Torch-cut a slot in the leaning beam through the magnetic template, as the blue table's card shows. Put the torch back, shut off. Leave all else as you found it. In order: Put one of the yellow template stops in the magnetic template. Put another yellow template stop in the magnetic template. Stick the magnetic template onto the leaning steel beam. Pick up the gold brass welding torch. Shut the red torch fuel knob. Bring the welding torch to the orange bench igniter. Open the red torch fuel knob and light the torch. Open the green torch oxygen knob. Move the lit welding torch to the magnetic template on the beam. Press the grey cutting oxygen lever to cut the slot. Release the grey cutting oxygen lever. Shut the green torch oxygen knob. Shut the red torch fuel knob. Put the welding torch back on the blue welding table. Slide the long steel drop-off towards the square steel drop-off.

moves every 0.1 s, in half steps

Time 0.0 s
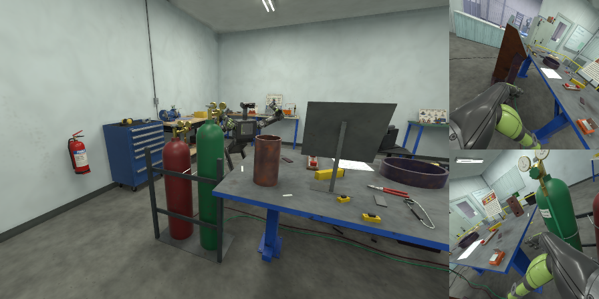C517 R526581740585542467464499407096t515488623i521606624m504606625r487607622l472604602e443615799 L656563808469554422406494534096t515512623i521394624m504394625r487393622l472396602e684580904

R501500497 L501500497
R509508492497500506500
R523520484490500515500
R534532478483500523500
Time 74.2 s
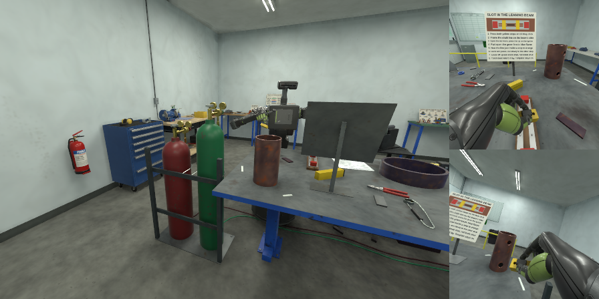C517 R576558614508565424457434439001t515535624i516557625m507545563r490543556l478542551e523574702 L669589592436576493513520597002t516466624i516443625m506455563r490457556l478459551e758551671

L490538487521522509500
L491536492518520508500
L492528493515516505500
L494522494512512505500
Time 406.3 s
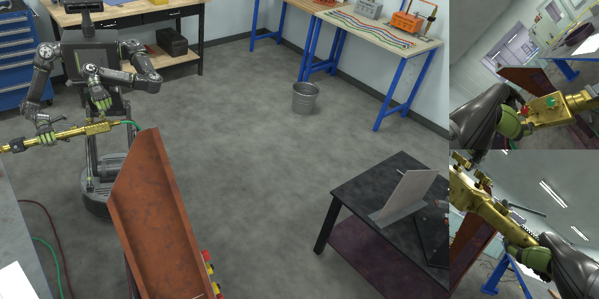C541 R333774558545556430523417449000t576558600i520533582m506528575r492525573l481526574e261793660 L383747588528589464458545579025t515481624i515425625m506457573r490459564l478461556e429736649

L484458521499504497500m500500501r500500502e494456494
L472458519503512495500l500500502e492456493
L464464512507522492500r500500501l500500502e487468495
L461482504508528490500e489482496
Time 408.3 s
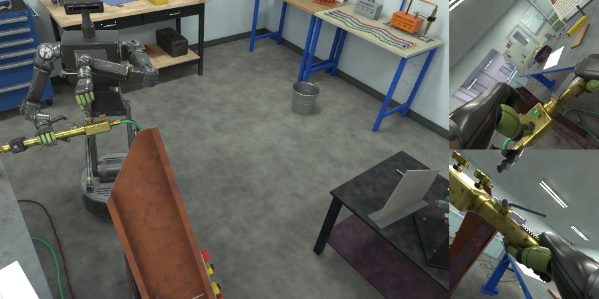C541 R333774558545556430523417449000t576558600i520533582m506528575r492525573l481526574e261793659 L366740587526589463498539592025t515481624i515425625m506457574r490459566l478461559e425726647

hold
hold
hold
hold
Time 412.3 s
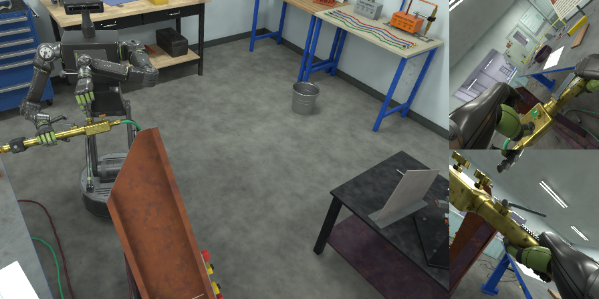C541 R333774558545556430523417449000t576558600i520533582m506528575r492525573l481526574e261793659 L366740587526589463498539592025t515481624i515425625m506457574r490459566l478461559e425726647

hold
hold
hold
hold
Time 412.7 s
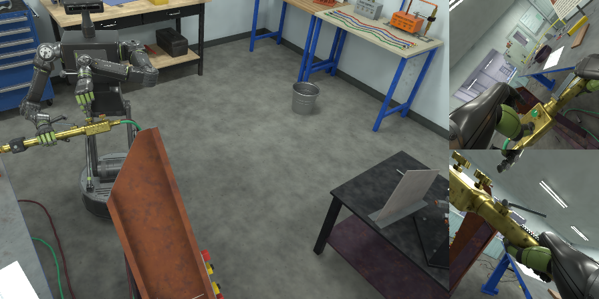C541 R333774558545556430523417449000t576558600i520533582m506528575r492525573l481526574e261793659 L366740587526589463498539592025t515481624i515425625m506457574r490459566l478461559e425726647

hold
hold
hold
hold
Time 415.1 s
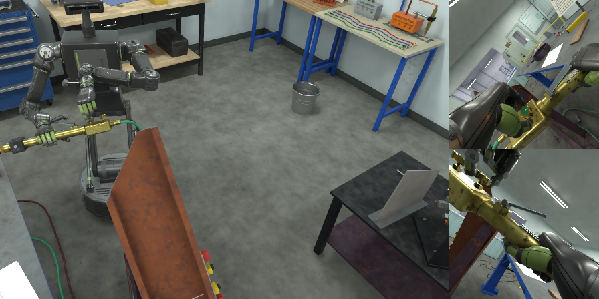C541 R333774558545556430524417449000t576558600i520533582m506528575r492525573l481526574e261793659 L368750584526589463498539592014t515473624i515433626m506457574r490459566l478461559e427732648

Lt500496500
R500488504508502493500 Lt500496500
Lt500496500i500499500
Lt500496499i501505500
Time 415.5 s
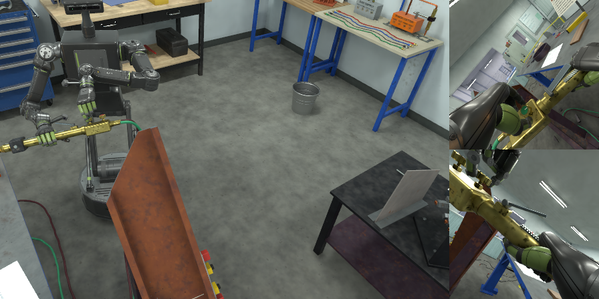C541 R333774558544556430523417449000t576558600i520533582m506528575r492525573l481526574e261793659 L368750584526589463498539592011t515469625i515430625m506457574r490459566l478461559e427732648

Lt501489496i502513497m500500497r500500497l501500498
Lt502483494i503520494
L500498504499498502500m500500497r500500497l501500497
L500498504494478511500t501482494i502519494m500500497r500500497l501500497e482498492
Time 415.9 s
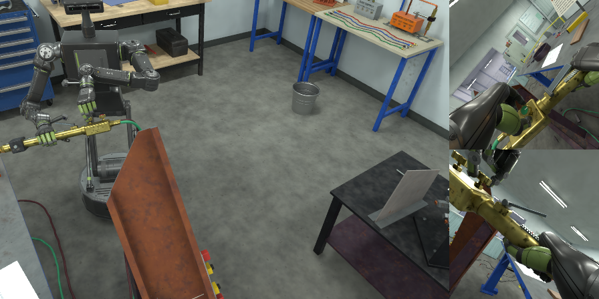C541 R333774558544556430523417449000t576558600i520533582m506528575r492525573l481526574e261793659 L368750584526589463497539592008t516468624i516433625m506457571r490459563l479461557e427732648

L500496504487452520500m500500497r500500497
L501496503481438526500t503482494m500500497r500500497l500500498
L500498504482434529500m500500497r500500497l500500498e440490481
L499500506483434527500e448412487
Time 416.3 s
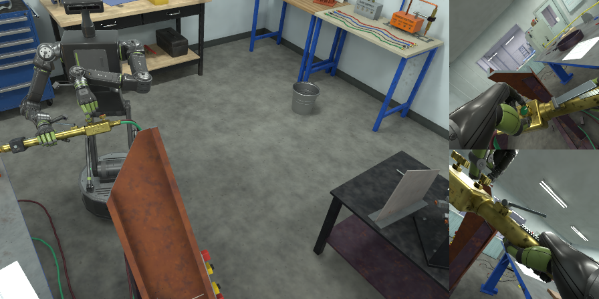C541 R333774558544556430523417449000t576558600i520533582m506528575r492525573l481526574e262793660 L367750583525589463454545577008t514468624i515433625m507457568r490460560l479461554e416732644

L502496505482436524500i503518495m500500497r500499497l500499498e446374495
L506494506486454517500e458412502
L504492505493480508500e478466502
L504496505m500499498r499499499l500499499e491494500
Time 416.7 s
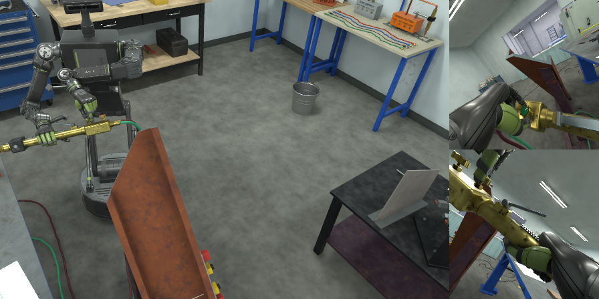C541 R333774558544556430523417449000t576558600i520533582m506528575r492525573l481526574e262793660 L367750583526589462428544553008t515468624i516433625m507456565r490459557l479460552e408713643

hold
hold
R499488506 L502496505t504482494m500499499r500499499l500499499
hold
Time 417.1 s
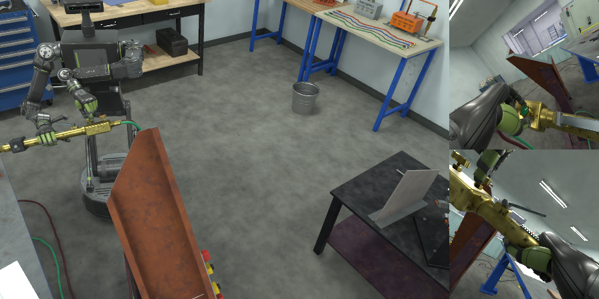C541 R333774558544556430523417449000t576558600i520533582m506528575r492525573l481526574e262793660 L368750583526589462427544553009t515468624i516433625m507455563r490458557l478459552e408713643

hold
hold
hold
hold
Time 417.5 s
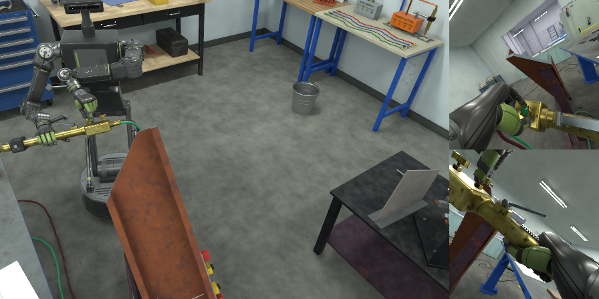C541 R333774558544556430523417449000t576558600i520533582m506528575r492525573l481526574e262793660 L368750583526589462428544553009t516468624i516433625m507455563r490457556l478458551e408713643

hold
Lt502490498i501509498
Lt500501500i500501500
Lt500502500i500498500
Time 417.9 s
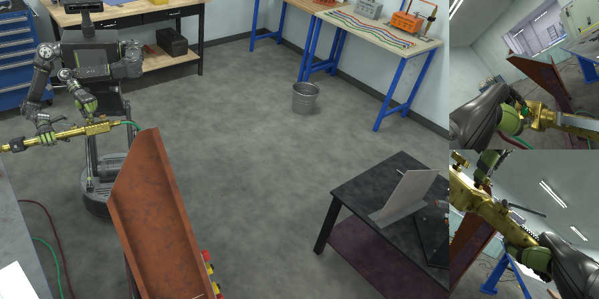C541 R333774558544556430523417449000t576558600i520533582m506528575r492525573l481526574e262793660 L368750583526589462428544553011t516470624i516432625m507455563r490457556l478458551e408713643

Lt500504500i500496500
Lt500513500i500489500m500501503r500501502l500501501
Lt500526500i500477500m500501506r500503503l500500503
Lt499528500i499475500r500502506l500501503
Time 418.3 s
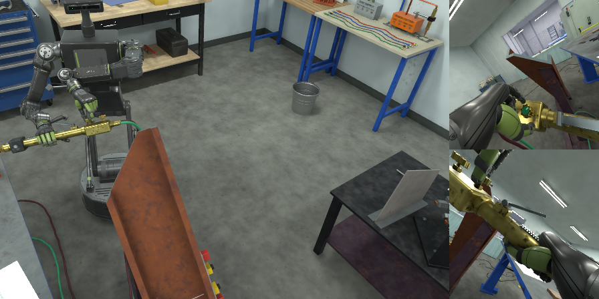C541 R333774558544556430523417449000t576558600i520533582m506528575r492525573l481526574e262793660 L368750583526589462427544553037t516487625i516416626m507456567r490459558l478459553e408713643

Li499484500m500500506r500501504l501502506
Lm500500505r500500503
Lm500501505r500500502l500500503
Lr500500502l500500502
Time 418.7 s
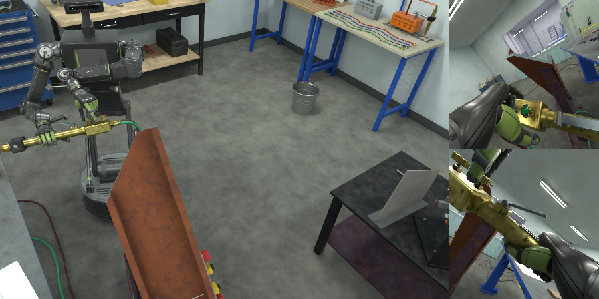C541 R333774558544556430523417449000t576558600i520533582m506528575r492525573l481526574e262793660 L368750583526589462427544553056t515502624i515405626m507456573r490460563l478460558e408713643

Lr500500502
L499486511r500500502e495488502
L494466519r500500502e492464507
L498456524499506502500r500500502l501500501e506448515
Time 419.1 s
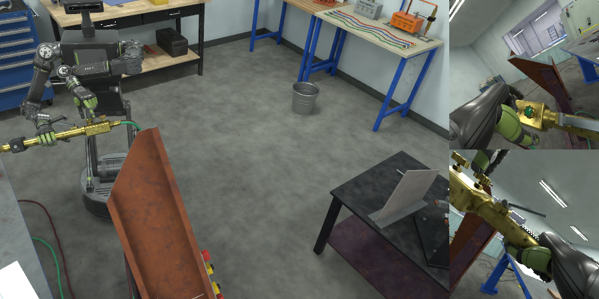C541 R333774558544556430523417448000t576558600i520533582m506528575r492525573l481526574e262793660 L367746585526589462428544553056t515502624i515405626m507457574r490460565l478460559e407709644

L512458525498518504500e538450523
L526468523497528505500e567464528
L536482518498532508500e582484529
L541492513498534508500e589500533
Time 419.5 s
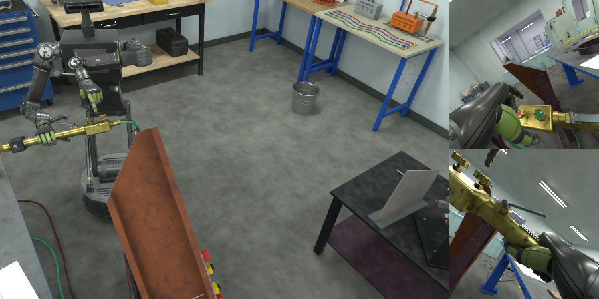C541 R333774558544556430523417449000t576558600i520533582m506528575r492525573l481526574e262793660 L370741588515589457437542565056t515502624i515405626m507457574r490460566l479461560e420701650

L539496512496534507500e589508538
L537496511496534507500e588522539
L538498510496534507500e591536543
L538500510495534509500e585538549
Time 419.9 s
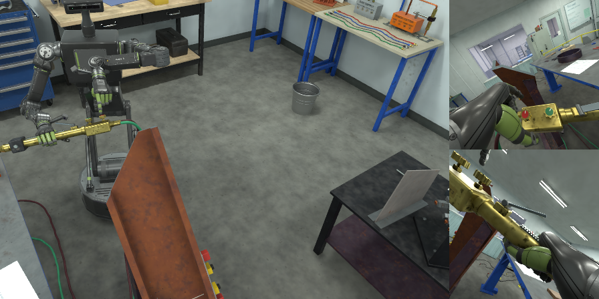C541 R333774558544556430523417449000t576558600i520533582m506528575r492525573l481526574e262793660 L379741590497588453456541579056t515502624i515405626m506457574r490460566l479461560e439705659

L538500510495532509500e578528557
L535500510496530507500
L532500508497528505500
L526500507497524505500
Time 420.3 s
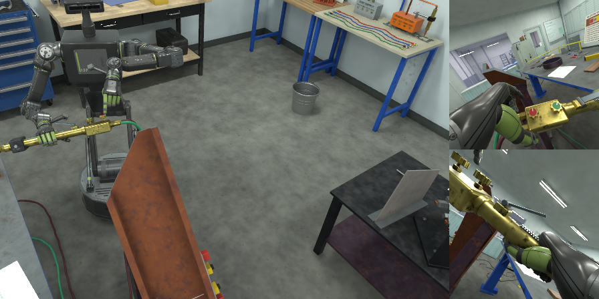C541 R333774558544556430523417449000t576558600i520533582m506528575r492525573l481526574e262793660 L385742591484587453470542586056t515502624i515405626m507457574r490460566l479461560e454711671

L522498505497520505500
L518498505498516504500
L515496506498514504500
L511496506498510504500
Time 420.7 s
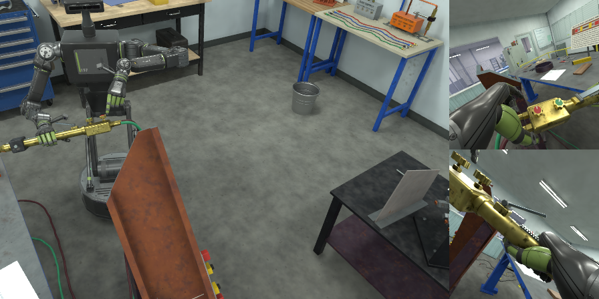C541 R333774558544556430523417449000t576558600i520533582m506528575r492525573l481526574e262793660 L389742592475585454481542589056t515502624i515405626m507457574r490460566l479461560e460715679

hold
hold
hold
hold
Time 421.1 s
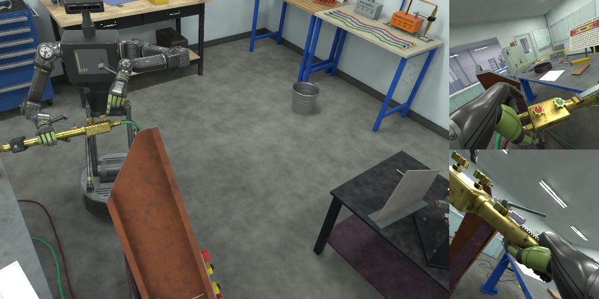C541 R333774558544556430523417449000t576558600i520533582m506528575r492525573l481526574e262793660 L390742592474585454482542589056t515502624i515405626m507457574r490460566l479461560e461715680

hold
R497488505 L496498503
hold
hold
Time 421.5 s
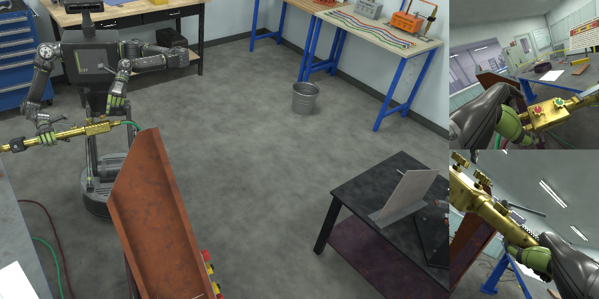C541 R333774558544556430523417449000t576558600i520533582m506528575r492525573l481526574e262793660 L389742591474585454482542589056t515502624i515405626m507457574r490460566l479461560e461715680

R497490505
hold
hold
L496500503
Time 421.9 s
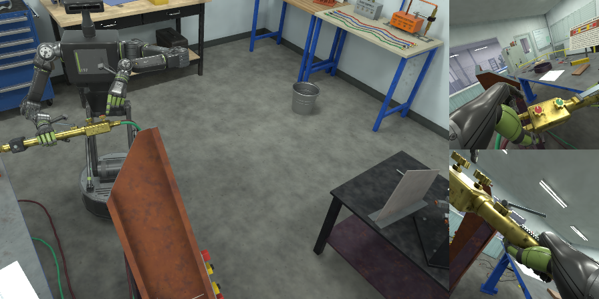C541 R333774558544556430523417449000t576558600i520533582m506528575r492525573l481526574e261793660 L389742591474585454482542589056t515502624i515405626m506457574r490460566l479461560e461715680

L490518492502498496500
L484540480503498495500
L481546476
L482542479501500498500e483512472
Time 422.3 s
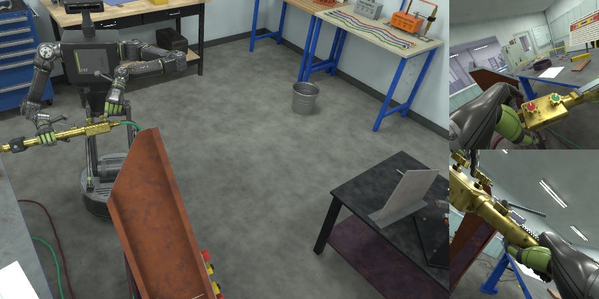C541 R333774558544556430523418448000t576558600i520533582m506528575r492525573l481526574e262793660 L386750586476586456482541589056t515502624i515405626m507457574r490460566l479461560e458718674

L487532486e487510479
L491522491
L496512498
hold
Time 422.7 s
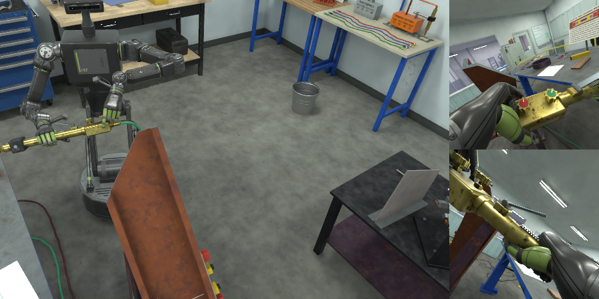C541 R333774558544556430523417449000t576558600i520533582m506528575r492525573l481526574e261793660 L385755584477587456482541590056t515502624i515405626m507457574r490460566l479461560e456720671

hold
hold
hold
hold
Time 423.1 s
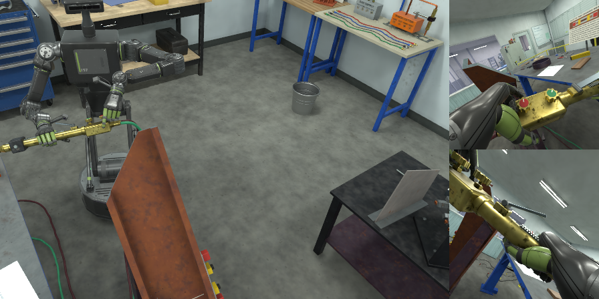C541 R333774558544556430523417449000t576558600i520533582m506528575r492525573l481526574e261793660 L385755584477587456482541589056t515502624i515405626m506457574r490460566l479461560e456720671

L500496504
hold
hold
L500496504t500495500i500504500
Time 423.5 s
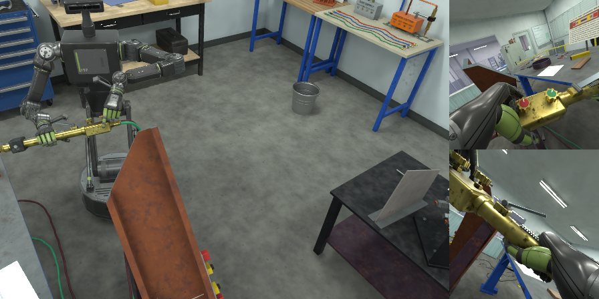C541 R333774558544556430523417449000t576558600i520533582m506528575r492525573l481526574e261793660 L385755584477587456482541589056t515502624i515405626m506457574r490460566l479461560e456720671

hold
hold
Lt500496500i500503500
Lt500496500i500504500
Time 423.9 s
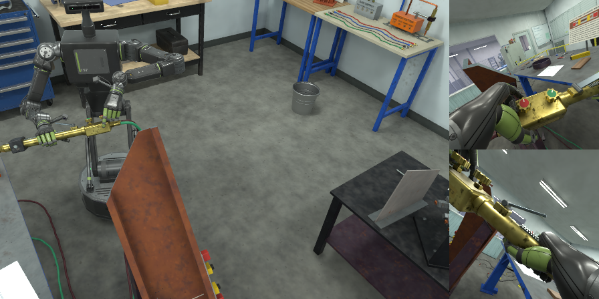C541 R333774558544556430523417449000t576558600i520533582m506528575r492525573l481526574e261793660 L385755584477587456482541589048t515496624i515410626m507457574r490460566l479461560e456720671

Lt500496500
Lt500496500i500504500
Lt500496500i500504500
Lt500496500i500499500
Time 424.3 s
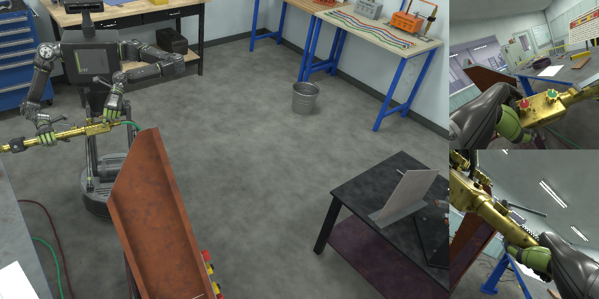C541 R333774558544556430523417449000t576558600i520533582m506528575r492525573l481526574e261793660 L385755584477587456482541589042t515492624i515413626m506457574r490460566l479461560e456720671

Lt500498500i500502500
Lt501485499i501516499m500500498r500500498l500500498
Lt502472496i502531496m500500497r500500497
Lt502465493i503537493m500500497l500500497
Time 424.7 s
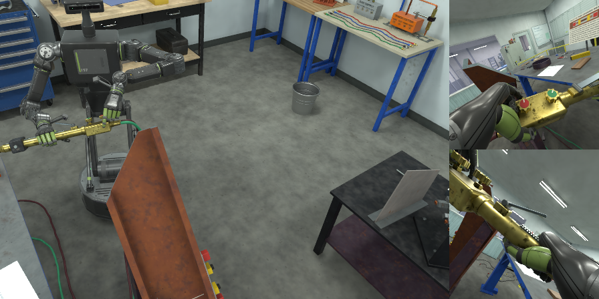C541 R333774558544556430523417449000t576558600i520533582m506528575r492525573l481526574e261793660 L385755584477587456482541589039t515490624i515415625m507457571r490460564l479460558e456720671

Lm500500497r500500497
L500496504t503463492i504537492m500500497r500500497l501500498
Lm500500497l501499498
Lm500500497r500500497l501499498
Lm500500497l500500498 B500501501
B499504505
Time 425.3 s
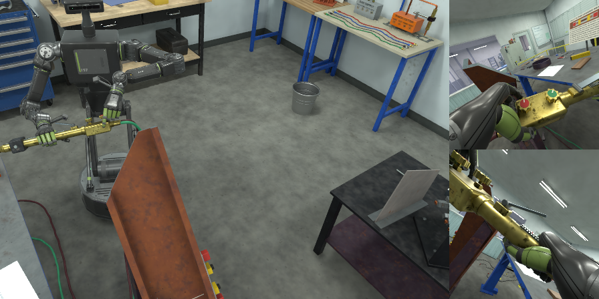C541 R333774558544556430523417449000t576558600i520533582m506528575r492525573l481526574e261793660 L385755584477587456482541589038t515489625i515415626m507457567r490460560l479460554e456720671

Lm500500497r500499497l500500498 B498510514
B497517524
B495525533
Lm500499499r499499499l500499498 B493531541
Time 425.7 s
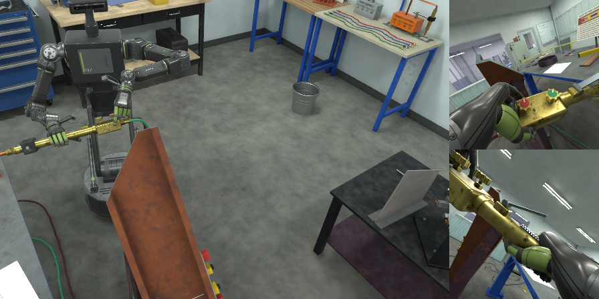C541 R345774560548556432526417450000t576558600i520533582m506528575r492525573l481526574e272793657 L396755588479587455478541589038t515489625i516415626m507457564r490459557l479460553e466720682

B492537550
B491542557
R497488505508500493500 Lm500499499r500498499 B490547563
B488551569
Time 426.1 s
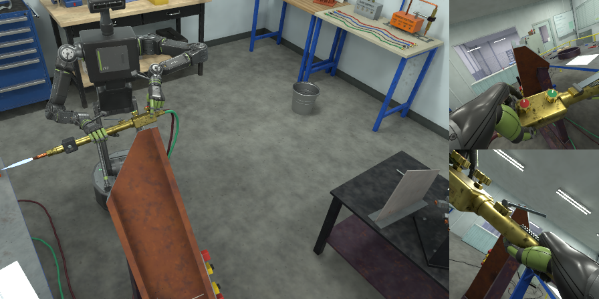C541 R393774572559556442535417455000t576558600i520533582m506528575r492525573l481526574e300793655 L438755610488587452462541583039t515489625i516415626m507456563r490458556l478459551e487720712

R498486508508500493500 B487554575
B486556577
B485559580
B485560581
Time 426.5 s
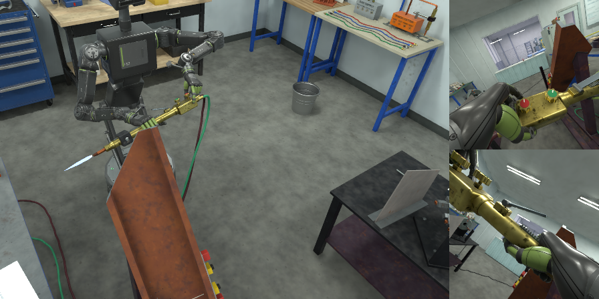C541 R448774600571556457544417465000t576558600i520533582m506528575r492525573l481526574e338793659 L483755647499587450444541572039t515489625i516415626m507455562r490457556l478459551e507720757

R496486507508500493500 B485560582
B485558581
B486556578
B487555575
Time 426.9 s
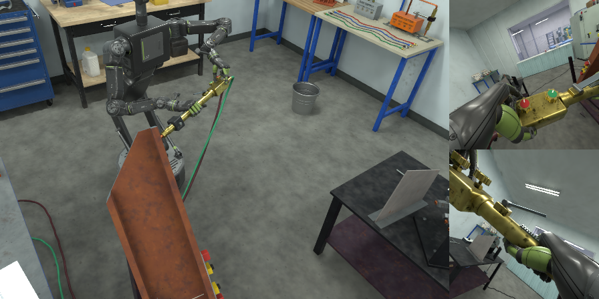C541 R497774643579555475551417477000t576558600i520533582m506528575r492525573l481526574e376793673 L520755697511586451428541556039t515489625i516415626m507455562r490457556l478459551e516720809

R493488501512500495500 B488553571
B489548566
R492488502510500499500 B490544560
R491486500 B491539552
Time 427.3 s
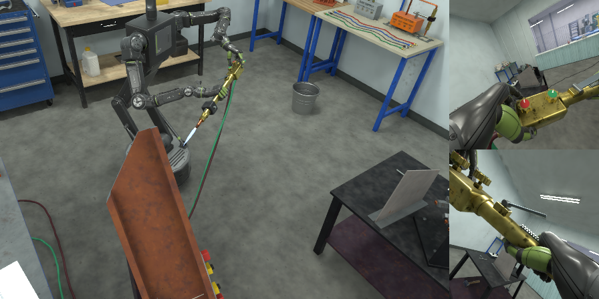C541 R526774682583555490554417486000t576558600i520533582m506528575r492525573l481526574e404793692 L539755739520586454419541542039t515490625i516415626m507455562r490457556l478459551e514720853

B493533544
R492488498513500498500 B494527537
B496520527
B497513518
